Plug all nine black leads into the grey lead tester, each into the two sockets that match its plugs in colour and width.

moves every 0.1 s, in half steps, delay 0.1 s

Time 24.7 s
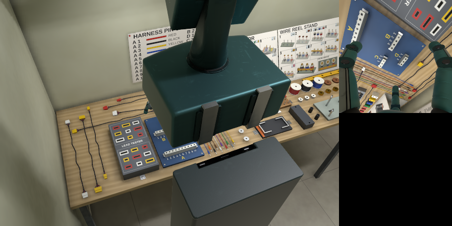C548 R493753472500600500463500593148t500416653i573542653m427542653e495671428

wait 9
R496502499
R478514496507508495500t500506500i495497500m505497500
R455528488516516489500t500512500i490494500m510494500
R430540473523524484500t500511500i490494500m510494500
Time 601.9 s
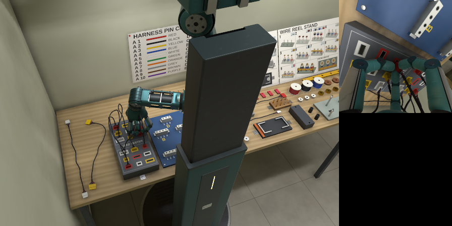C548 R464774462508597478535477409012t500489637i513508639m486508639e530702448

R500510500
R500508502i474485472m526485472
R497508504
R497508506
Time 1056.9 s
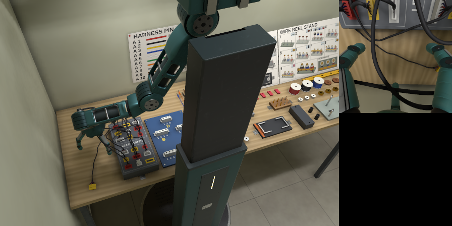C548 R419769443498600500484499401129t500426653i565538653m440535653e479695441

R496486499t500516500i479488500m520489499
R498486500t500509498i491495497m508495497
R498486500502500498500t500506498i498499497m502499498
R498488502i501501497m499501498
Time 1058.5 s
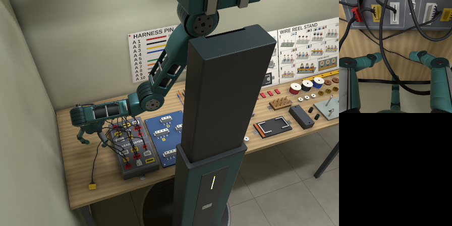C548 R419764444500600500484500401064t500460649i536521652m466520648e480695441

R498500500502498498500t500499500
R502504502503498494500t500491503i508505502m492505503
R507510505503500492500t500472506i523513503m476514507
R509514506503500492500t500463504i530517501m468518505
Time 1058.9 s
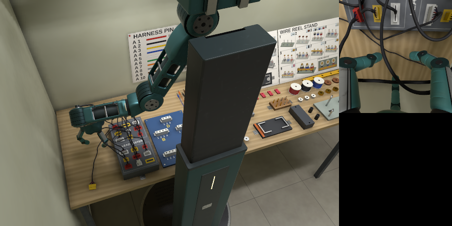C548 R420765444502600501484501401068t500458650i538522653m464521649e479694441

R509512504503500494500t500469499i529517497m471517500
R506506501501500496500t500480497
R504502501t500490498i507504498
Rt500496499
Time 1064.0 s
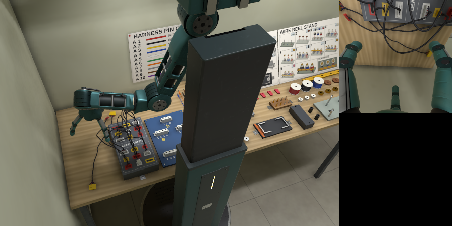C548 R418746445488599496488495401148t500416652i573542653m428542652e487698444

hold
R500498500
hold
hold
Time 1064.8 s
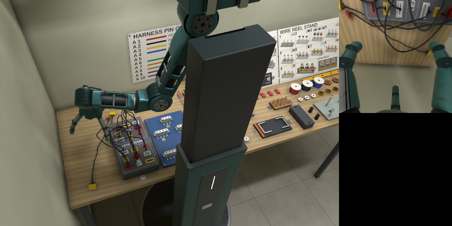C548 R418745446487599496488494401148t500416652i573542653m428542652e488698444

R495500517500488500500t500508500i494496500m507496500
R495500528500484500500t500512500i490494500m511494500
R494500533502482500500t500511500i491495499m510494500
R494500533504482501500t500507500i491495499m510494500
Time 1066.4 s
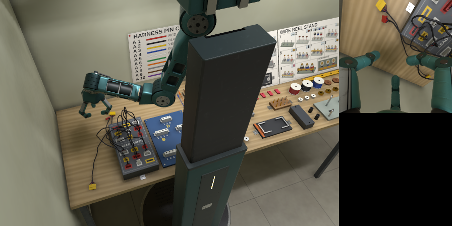C548 R417749471493600497535500406053t500457651i527516638m474515638e492700452

R503516529502486498500t500511491i497498500m502499500
R503518527502488498500t500508495i498499500
R504520525503488496500t500500503i496497498m504498498
R504522525503488496500t500502500i488493493m511493493
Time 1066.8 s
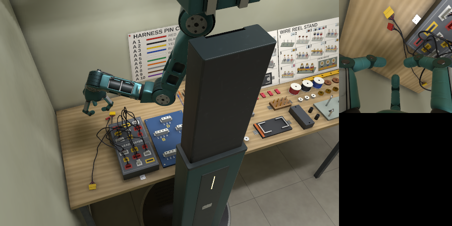C548 R417753477496600498545500411038t500472637i523513637m477514637e493700454

R504524525503490496500t500498499i501500500m500500501
R504526523502490498500t500504497i503502502m498501502
R504524523502490498500t500502499m495503503
R504526521502492498500
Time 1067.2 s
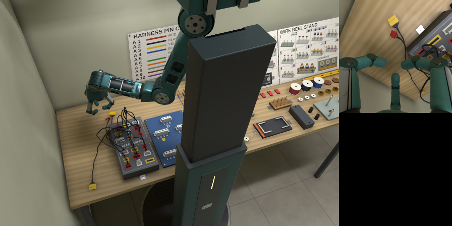C548 R418758483498600499552500415033t500472637i520511635m480511636e493700455

R503526519502492498500i501501500
R503528519502494498500
R501528518500494498500
R501528516500496500500
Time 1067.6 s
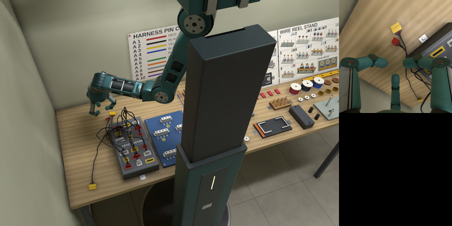C548 R419764487500600501557500418035t500474637i522513636m478513636e493700456

R501528514502496500500
R502526513
R501520508500498502500
R501510504
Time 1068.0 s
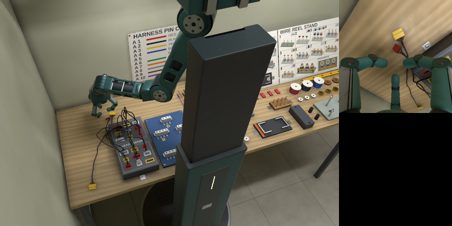C548 R419770490501600501560500420035t500474637i522513636m478513636e491700457

hold
hold
hold
hold
R504528509509500508500
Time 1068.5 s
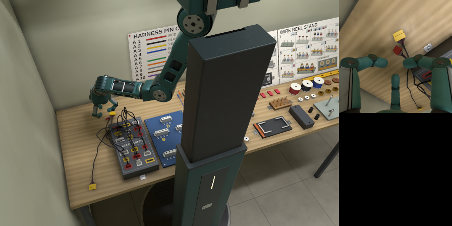C548 R420772491500600501560501420035t500474637i522513636m478513636e492700458

R511554518516502515500
R511558516514502515500
R504544511510500510500
R501528506
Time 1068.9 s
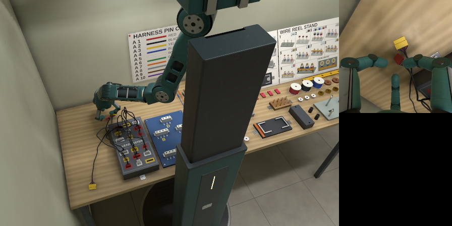C548 R421780494493599509559511420035t500474637i522513636m478513636e494700457

R500516502
R500508500
R500504500
hold
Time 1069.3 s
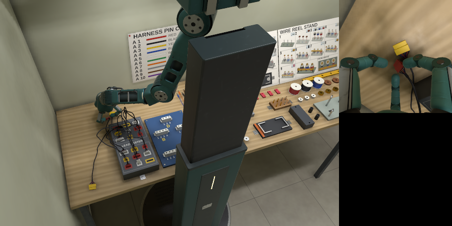C548 R421785495491599511559514420035t500474637i522513636m478513636e493700457

hold
hold
hold
Rt500504500i498499500m502499500
Rt500509500i493496500m507496500
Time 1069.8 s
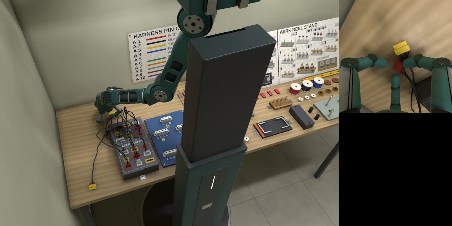C548 R421785495491599511559514420035t500474637i522513636m478513636e493700457

Rt500512500i490494500m510494500
Rt500505500i495497500m505497500
Rt500500498i496497496m505497496
Rt500503495i489494490m511494490
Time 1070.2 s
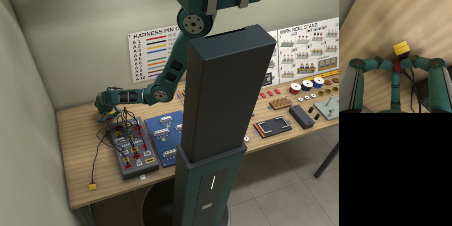C548 R421785495491599511559514420021t500484637i518510638m482510638e493700457

Rt500509492i483490485m517490485
Rt500509493i481489484m518489484
Rt500505497i481489485
Rt500500501
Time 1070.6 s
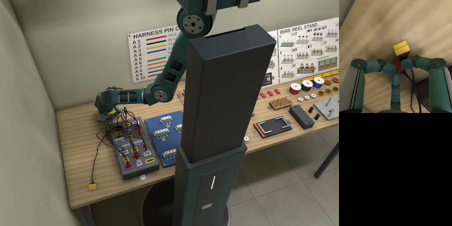C548 R421785495491599511559514420016t500492628i518510637m482510637e493700457

hold
Rt500499501
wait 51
R500494500
R500488500
R500476498
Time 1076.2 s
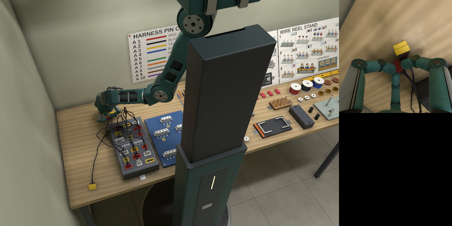C548 R421784495491599511559514420017t500492630i518511637m482510637e493700457

R502470498
R500480500
hold
hold
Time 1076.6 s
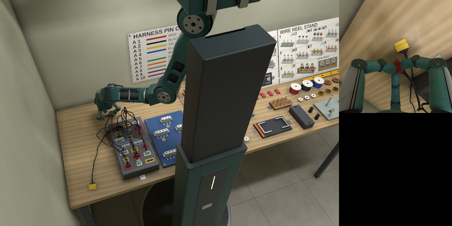C548 R421780495491599511559515420017t500492630i518511637m482510637e495701457

R500500500
R500498500
R504492501495506495500
R509484498486512487500
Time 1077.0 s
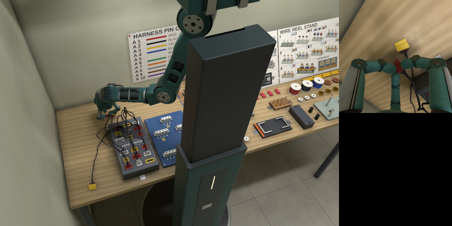C548 R421779495491599511559514420017t500492630i518511637m482510637e495701457

R514476488475516479500
R521472475464518473500
R523470466460518472500
R524472458460516474500
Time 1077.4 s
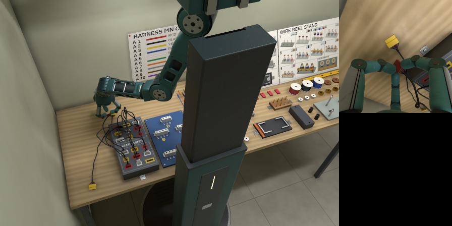C548 R424775491505600494550492414017t500491630i518511637m482510637e491699459

R526476456459514478500
R526480456461514481500
R523488464466512486500
R517494473474510489500t500503499i479488484m521488484
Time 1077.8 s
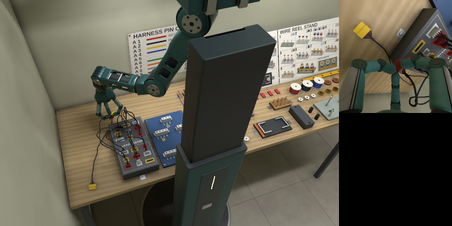C548 R430769481518592464536460416017t500491630i518511637m482510637e486697463

R509498485485506493500t500504499i478487484
Rm522487484
Rt500503500i477487483m522487483
Rt500502500i477486482m523487482
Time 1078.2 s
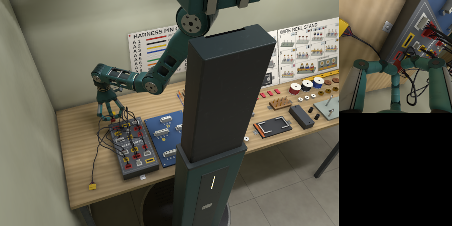C548 R432769477520585452530448420014t500495629i518510638m482510637e485696464

Rt500502500i476486481m523486482
hold
Ri476486481m522487483
Rt500500501i477487482m520488485
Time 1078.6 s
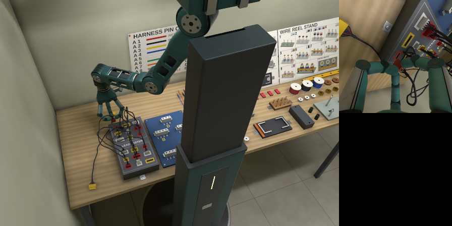C548 R432769477521585452530448420012t500497629i519511640m484509638e485696464

Rt500498502i478487483m518490487
Rt500490507i490494495m504498499
Ri488493494m504497499
Ri487492493m505497499
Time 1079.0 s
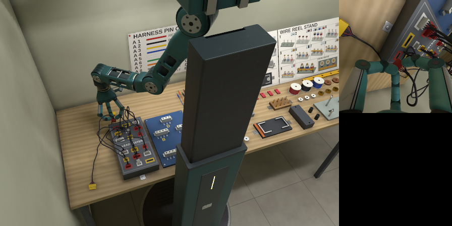C548 R432769477521585452530448420014t500494632i520512641m486508637e485696464

Rt500498502i486492491m507496497
Ri485491490m509495495
Ri485491489m510494493
Ri484491489m512493492
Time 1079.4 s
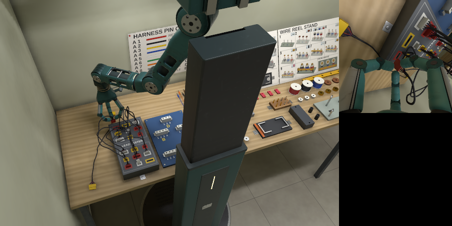C548 R432769477521585452530448420018t500488637i517510640m482510641e485696464

Ri485491488m514492490
Ri485491488m517490488
Rm519489487
Ri488493491m521488484
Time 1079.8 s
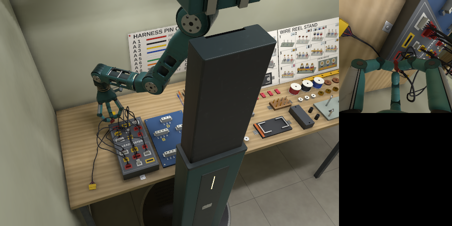C548 R432769477520585452530448420016t500488637i511506635m479512643e485696464

Ri494497498m522487482
Ri498499501m521488481
Ri502501505m520489480
Ri509505511m503498497
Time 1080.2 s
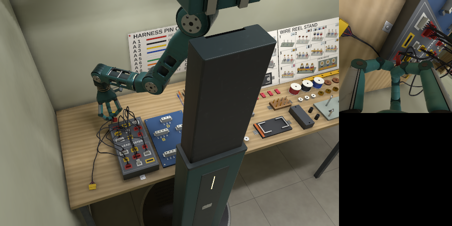C548 R432769477520585452530448420000t500487637i499499624m492505636e485696464

Ri511506512m499501500
Ri511506512m498501501
hold
hold
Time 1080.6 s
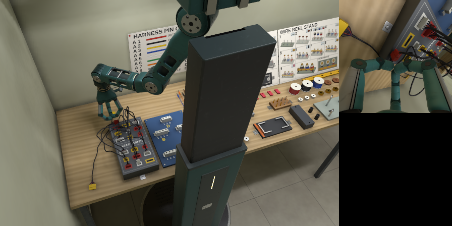C548 R432769477520585452530448420005t500487637i507504634m490506636e485696464

hold
hold
hold
hold
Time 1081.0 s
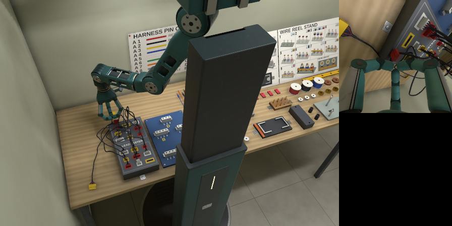C548 R432769477520585452530448420008t500487637i510506636m490506637e485696464

R502494498504492499500t500496500i504503500m496502500
R500488498509482496500t500491500i508505500m492505500
R501488496512470492500
R499490496516462491500
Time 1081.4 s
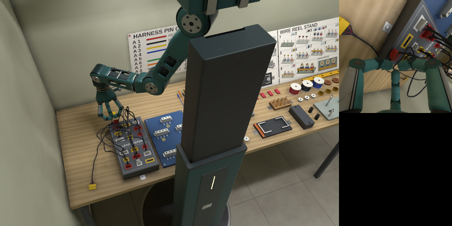C548 R433767477525587456535450421016t500483637i514508636m486508637e485696463

R499494496518456489500
R496496497520456489500
R496500497520456489500
R496502497518458489500
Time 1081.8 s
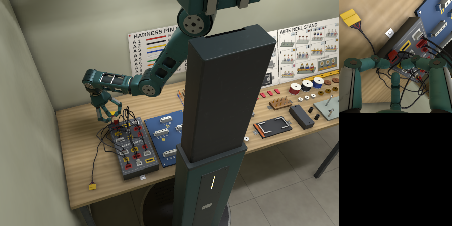C548 R433766477542588479555457428026t500478637i518511636m482511637e481695460

R496502497514466490500
R496502497511476494500
R498502500507488497500
hold
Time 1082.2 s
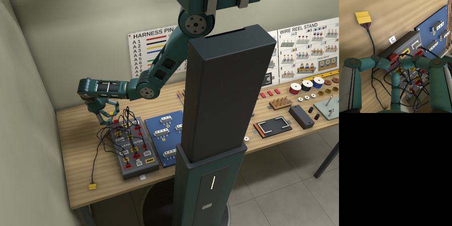C548 R432766477551586501569460440026t500478637i518511636m482511637e479695456

hold
hold
R508512501
R513522504
R515522505
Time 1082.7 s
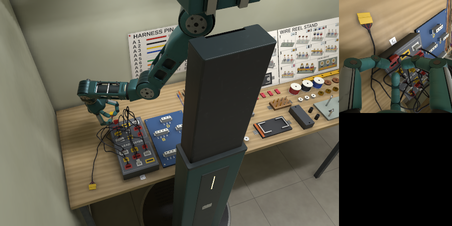C548 R433767477551586502570460440026t500478637i518511636m482511637e479695456

R513518504
R509516504
R508512503
hold
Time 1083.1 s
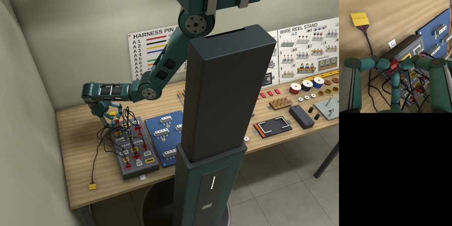C548 R435772478551586502570460440026t500478637i518511636m482511637e480695456

hold
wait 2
Rt500504500i498499500m503498500
Rt500506500i496497500m505497500
Rt500506500
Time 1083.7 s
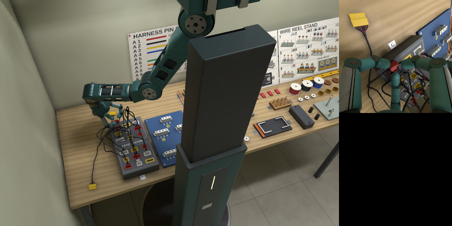C548 R436772478551586502570460440025t500479637i518510636m482510637e481696456

Rt500505500i496497500m505497500
Rt500504500i496497500m505497500
Rt500504500i496497500m505497500
Rt500500499i495497500m501500500
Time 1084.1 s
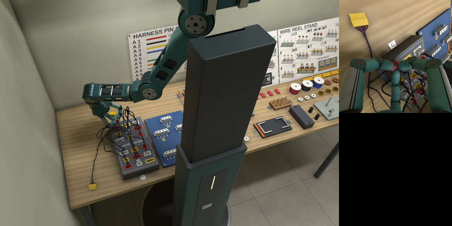C548 R436772478551586502570460440012t500487637i513507637m488507637e481696456

Ri495497500
Ri495497500
Ri495497500
Ri495497500
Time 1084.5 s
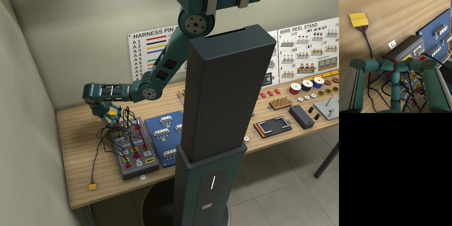C548 R436772478551586502570460440007t500486636i507504637m488507637e481696456

Ri495497499
Rt500502499i497498497m504498497
Rt500506497i493496494m509495494
Rt500509494i490494490m513492490
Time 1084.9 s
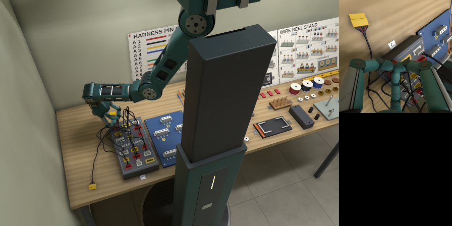C548 R436772478551586502570460440004t500486636i503502637m488507637e481696456

R500502500
Rt500510493i491495491m515491488
Rt500509495i493496494m514492490
Rt500510494i493496493m515491489
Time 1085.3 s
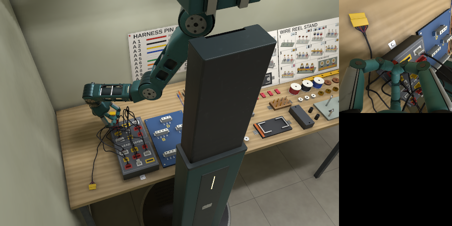C548 R436772478551586502570460440002t500487636i499499633m488507637e481696456

Ri493496493
Rm515491488
Rt500511493
R496498499502498502500
R490494500503498507500
R484490501504496511500t500509494i494497494m513492490
R478490500505494515500t500506497i498499498m510494494
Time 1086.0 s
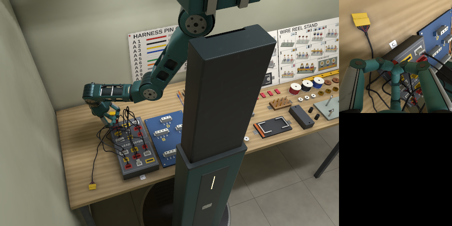C548 R435772478549587504571462441002t500487636i499499633m488507637e482696456

R469492500508492522500t500505497m508495494
R463498501511492526500i499499498
R462508505515490531500i498499498
R466520510518490534500
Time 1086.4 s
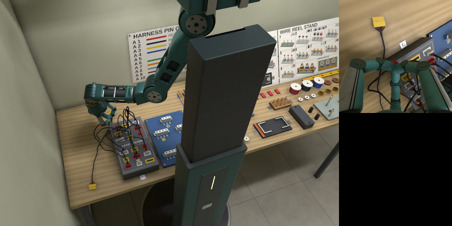C548 R428770479535593512579478443001t500487636i500500634m489507638e486698454

R472528511520490536500t500506497m509495494
R476534510520490536500t500507496i496498497m510494493
R484540509521494532500t500508495i495497495m511493491
R491542506519496530500t500509494i494496494m513493490
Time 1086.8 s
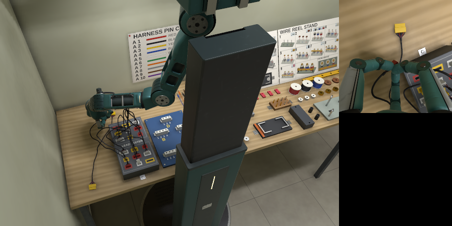C548 R421776481509596527585507448001t500487637i500500634m489507638e493700452

R495534503514496521500t500510493i493496493m514492489
R498522500510498514500t500511493i492495492m515491488
R498514500506500509500t500508495i496497496m512493492
R500510500505500505500t500505497i499499499m508495494
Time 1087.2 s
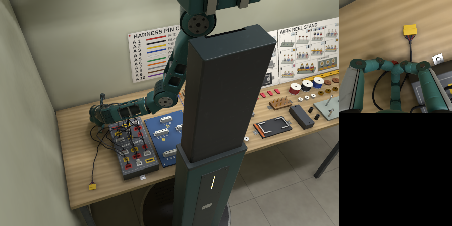C548 R419783483493592537584526452002t500487637i499499633m489507638e494701451

Rt500506497i498499498m509495494
Rt500507496i497498497m510494493
R502502502500500500500t500508495i495497495m512493491
Rt500509494i494497494m513493490
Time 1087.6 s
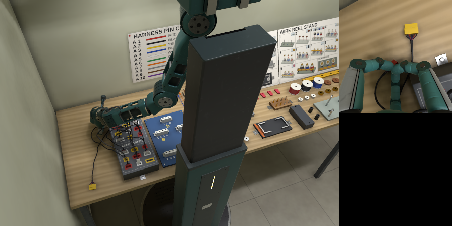C548 R418784482490591540583529452002t500487637i499500634m489507638e494701450

Rt500510493i493496493m514492489
Rt500508495i495497495m511493492
Rt500503499i498499499m504498498
Rt500499500i501500500m499500500
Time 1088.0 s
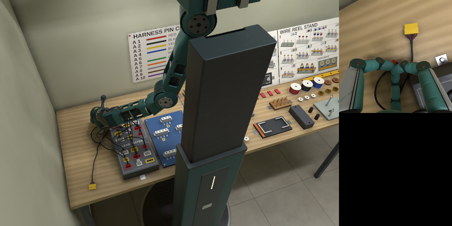C548 R418784482490591540583530453002t500487636i499499633m488507638e494701450

Rt500498500i501501500
Rt500495500i510506501m496502499
Rt500490501i518510502m492504499
Rt500487501i520511502m490506499
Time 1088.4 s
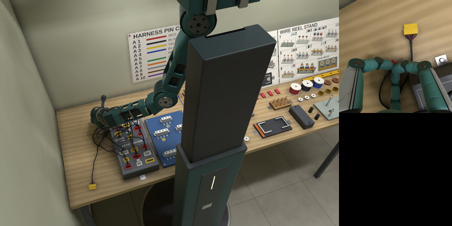C548 R419784483490591540583529453006t500484637i502501634m487508638e494701451

Rt500492500i514508502m493504499
Rt500498499
hold
hold
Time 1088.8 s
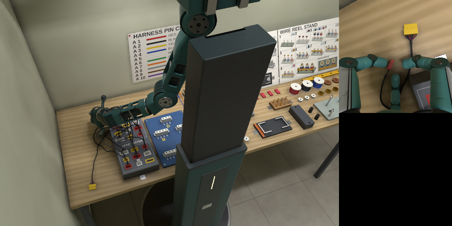C548 R419784483490591540583529452035t500473637i521512636m478513636e494701451

hold
hold
hold
hold
